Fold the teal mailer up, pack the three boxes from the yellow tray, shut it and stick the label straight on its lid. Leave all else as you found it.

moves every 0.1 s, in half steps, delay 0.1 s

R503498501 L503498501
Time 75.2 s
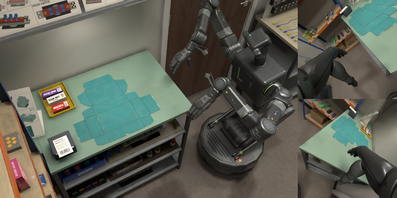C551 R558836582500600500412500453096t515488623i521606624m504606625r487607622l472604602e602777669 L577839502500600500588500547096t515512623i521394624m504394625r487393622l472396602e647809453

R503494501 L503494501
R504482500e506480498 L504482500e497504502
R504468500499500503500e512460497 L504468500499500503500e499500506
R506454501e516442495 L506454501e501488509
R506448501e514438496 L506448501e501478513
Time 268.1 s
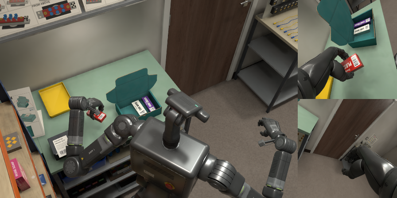C551 R657835472496591542491458590028t515526624i521568625m504568625r487569622l472571609e638834366 L440842498498600497445496417045t515483624i524424625m507424625r490458556l478459551e422828415

L590500537500542500500
L591500539500542500500
L593498540502540499500
L596500550501536497500
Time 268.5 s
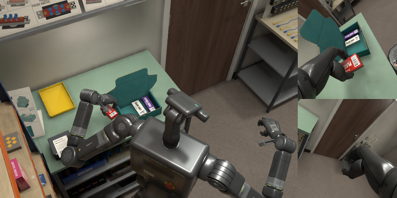C551 R657835472496591542491458590028t515526624i521568625m504568625r487569622l472571609e638834366 L457842504496600497424496435045t515483624i524424625m507424625r490458556l478459551e417826430

L599506558499530498500
L594526558500522500500
L579548549502514499500
L550572530
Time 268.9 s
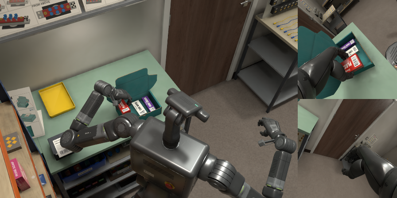C551 R657835472496591542491458590028t515526624i521568625m504568625r487569622l472571609e638834366 L475845515496600497413495451045t515483624i524424625m507424625r490458556l478459551e415823448

L522586512
L504588502
L500576500
L498552501
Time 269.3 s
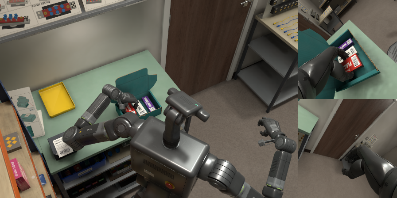C551 R657835472496591542491458590028t515526624i521568625m504568625r487569622l472571609e638834366 L480861517497600498412496452045t515483624i524424625m507424625r490458556l478459551e417827446

L499530503
hold
Lm499506499r500499500
hold
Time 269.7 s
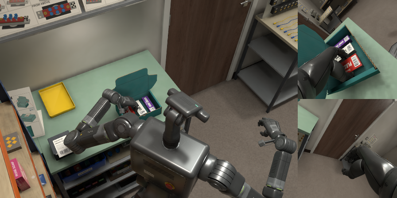C551 R657835472496591542491458590028t515526624i521568625m504568625r487569622l472571609e638834366 L480865517498600500412499452044t516484625i524425625m507425625r490458556l478459551e418828444

hold
hold
L499500503500500500500
hold
hold
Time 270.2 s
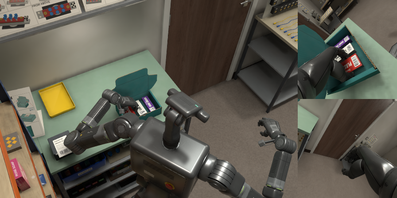C551 R657835472496591542491458590028t515526624i521568625m504568625r487569622l472571609e638834366 L480865517499600501412500452045t515484624i524424625m506424625r490457556l478459551e418828443

hold
hold
L501500502500500500500
hold
hold
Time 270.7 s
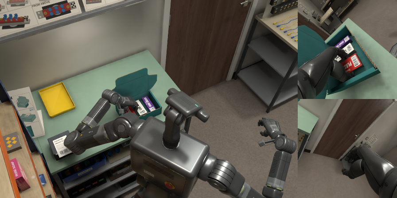C551 R657835472496591542491458590028t515526624i521568625m504568625r487569622l472571609e638834366 L480865517500600501412500452045t515484624i524424625m506424625r490457556l478459551e418828443

hold
L501500502500500500500
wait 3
Lt501483497i500508499
Lt500492499i500504500m500503500
Lt500501500i500499500m500499500
hold
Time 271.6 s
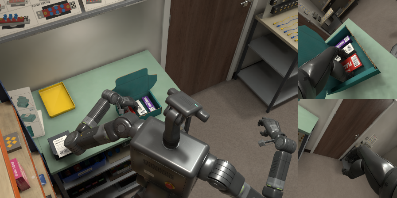C551 R657835472496591542491458590028t515526624i521568625m504568625r487569622l472571609e638834366 L480865517500600501412501453046t515484624i524424625m506424625r490457556l478459551e418828443

Lt500502500i500498500m500498500
Lt500501500i500498500m500497500
Lt500503500i500496500m500495500
Lt500504500i500496500m500494500r500501502l500500503
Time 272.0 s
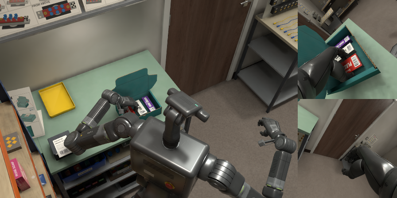C551 R657835472496591542491458590028t515526624i521568625m504568625r487569622l472571609e638834366 L480865517500600501412501452050t515487625i524422625m506422625r490457556l478459551e418828443

Lt500503500m500495500r500502506l500501503
Lr500501504l501502506
Lm500498500r500501503l500501503
Lr500500502
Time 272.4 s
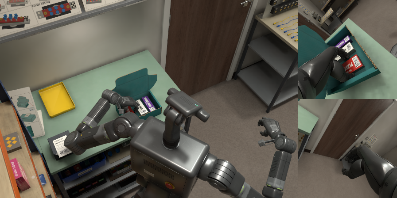C551 R657835472496591542491458590028t515526624i521568625m504568625r487569622l472571609e638834366 L480865517500600501412500452057t515489625i524418625m506417625r490459561l479460555e418828443

Ll500500502
Lm500500501r500500502
Lt499501499r500500502
Lm500501500r500500502l500500502
L501492502497500502500r500500502
L498472501494498506500
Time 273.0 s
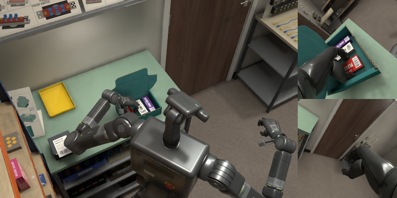C551 R657835472496591542491458590028t515526624i521568625m504568625r487569622l472571609e638834366 L480865517499600501412500452056t515489624i524418625m506417625r490459564l478460559e418828443

L499446503494498506500t500501500r500501501l501501501
L502414503r500501501
L508396505498496501500
L523400509500482500500t500500501
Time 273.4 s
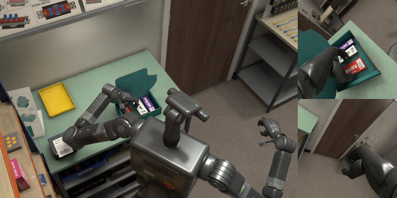C551 R657835472496591542491458590028t515526624i521568625m504568625r487569622l472571609e638834366 L480848518497600498413496450057t515489624i524418625m506417625r490460566l479461560e416823450

L530424514500472500500
L524458511500478500500
L510484505500490500500
hold
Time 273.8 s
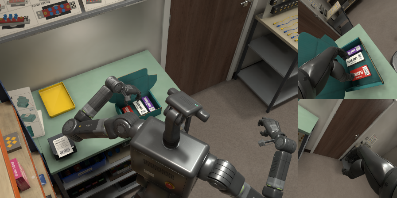C551 R657835472496591542491458590028t515526624i521568625m504568625r487569622l472571609e638834366 L484841519497600498420496440057t515489625i524418625m506417625r490460566l479461560e415820456

hold
hold
L503500501
L504500502 B500500501
L505500504 B500500503
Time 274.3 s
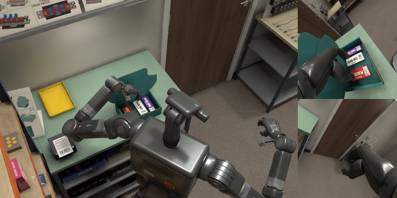C551 R657835472496591542491458590028t515526624i521568625m504568625r487569622l472571609e638834366 L484841519497600498420497440057t515489625i524418625m506417625r490460566l479461560e415820456

L505498504500502500500 B500499504
L507498503 B501499505
L509498503500504500500 B501499505
L512500507 B501499506
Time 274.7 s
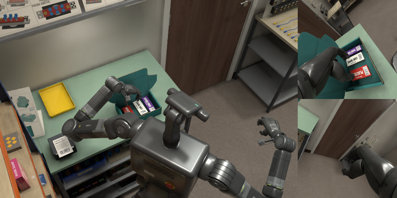C551 R656835474495591542490458590028t515526624i521568625m504568625r487569622l472571609e639834367 L484841519497600498420497440057t515489625i524418625m506417625r490460566l479461560e415820456

L510500508500504500500 B500499507
L512498507 B500499508
L513498506500504500500 B501499509
L514500507500504500500 B501499510
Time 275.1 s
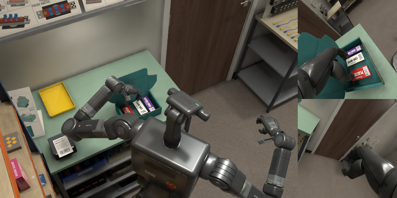C551 R655835476494591542488458590028t515526624i521568625m504568625r487569622l472571609e640834370 L484841519497600498420497440057t515489625i524418625m506417625r490460566l479461560e414819456

L516500511500506500500 B501498511
L516500511 B501498512
L517498508500506500500 B501498513
L520498509500506500500 B501498513
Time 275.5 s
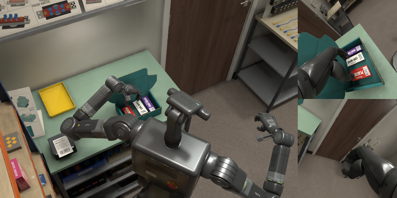C551 R654835481493591542485458589028t515526624i521568625m504568625r487569622l472571609e642834374 L484841519497600498420497440057t515489625i524418625m506417625r490460566l479461560e413817456

L521498510500506500500 B501498514
L522498512500506500500 B501498515
L522498512500506500500 B501498516
L522500512500508500500 B502498517
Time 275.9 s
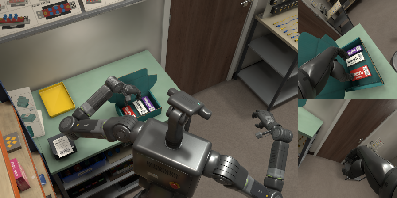C551 R651835486491591541481458589028t515526624i521568625m504568625r487569622l472571609e644834378 L484841519497600498420496440057t515489625i524418625m506417625r490460566l479461560e412813456

L525500513500508500500 B502497518
L526500514500508500500 B502497518
L528498513502508499500 B501497518
L528498513502508499500 B501497519
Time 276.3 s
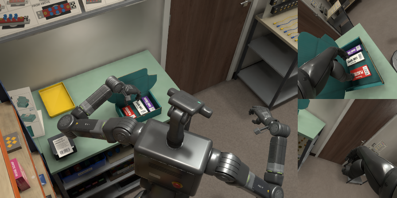C551 R649835492489591541477458588028t515526624i521568625m504568625r487569622l472571609e647834385 L484841520496600498420496440057t515489625i524418625m506417625r490460566l479461560e411809455

L528498513500508500500 B502497520
L528498513500508500500e503476534 B502497521
L530500517499510498500e507484533 B502497521
L530500517499510498500e508492531 B502497521
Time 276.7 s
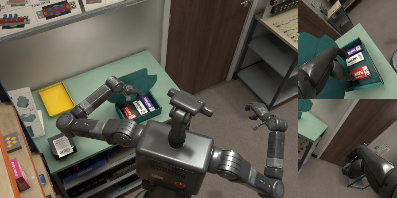C551 R645835499487591540471458586028t515526624i521568625m504568625r487569622l472571609e650834392 L484841519496600498421496439057t515489625i524418625m506417625r490460566l479461560e410805454

L530498517500510500500e514504534 B502497522
L530498517500510500500 B502497523
L531498516502510499500 B502497524
L534498516502510499500 B502497524
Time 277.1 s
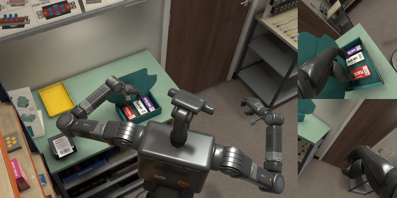C551 R640835506484591539466458584028t515526624i521568625m504568625r487569622l472571609e652834400 L484841520497600498420496440057t515489625i524418625m506417625r490460566l479461560e412808453

L534500516500510500500 B502496524
L532498517500510500500 B502496524
L534498516500510500500 B502496525
L535498518500510500500 B502497525
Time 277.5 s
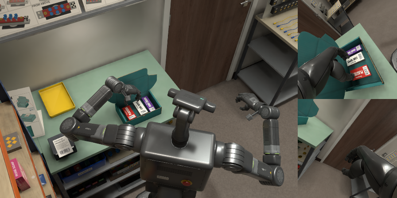C551 R634835515481591538459458581028t515526624i521568625m504568625r487569622l472571609e654834409 L484841519497600498421496439057t515489625i524418625m506417625r490460566l479461560e416813451

L535498518500512500500 B502497525
L534500519500512500500 B502496525
L534500516502512499500 B502496526
L537498517502510499500 B502496526
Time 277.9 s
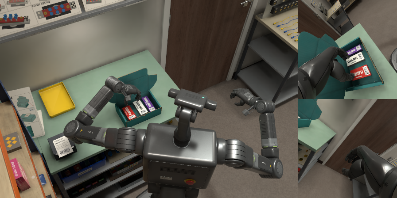C551 R628835522479591536454458578028t515526624i521568625m504568625r487569622l472571609e655834418 L484841519497600498420496440057t515489625i524418625m506417625r490460566l479461560e420817450

L535496518500512500500 B502496526
L535498518500512500500 B503496526
L535498518500512500500 B503497526
L535500518500510500500 B502497526
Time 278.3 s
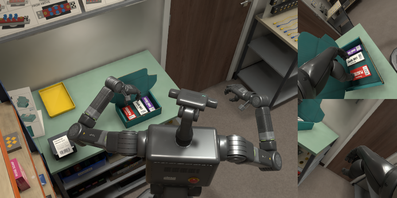C551 R621835529476591535448458574028t515526624i521568625m504568625r487569622l472571609e656834428 L484841519497600498420496440057t515489625i524418625m506417625r490460566l479461560e424820449

L532500517500510500500 B502496526
L534498516502512499500 B502496526
L536498515502512499500 B502496526
L537498517500512500500 B502496526
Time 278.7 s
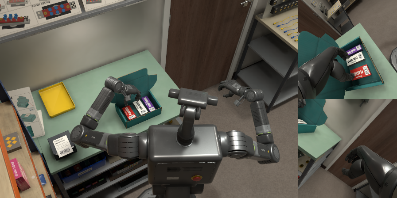C551 R613835535473591533443458570028t515526624i521568625m504568625r487569622l472571609e656834437 L484841520497600498420497440057t515489625i524418625m506417625r490460566l479461560e428821447

L534498516500510500500 B502496526
L534498516500510500500 B502497525
L532498517500512500500 B503497525
L534498516500512500500 B503496525
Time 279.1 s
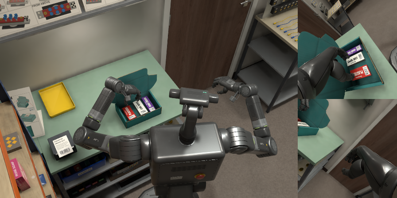C551 R605835541471591531437458566028t515526624i521568625m504568625r487569622l472571609e655834447 L484841519497600498421496439057t515489625i524418625m506417625r490460566l479461560e431822446

L532498517500510500500 B502496525
L533498514500510500500 B502496524
L532496513502510499500 B502497524
L530498514502510499500 B502497523
